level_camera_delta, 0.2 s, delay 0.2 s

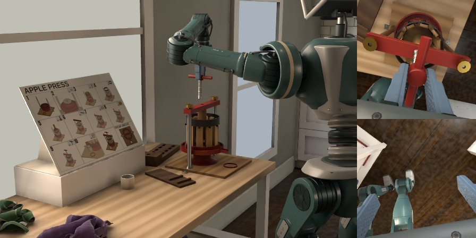R 682 326 2001, -1 100 0, 94 1 33, 110. L 84 244 1904, 0 100 -1, 51 1 86, 24. Base. Camera 601, 0 21 98, 100 0 0

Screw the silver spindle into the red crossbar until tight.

R500500500 L510507500500501499476 B500500500
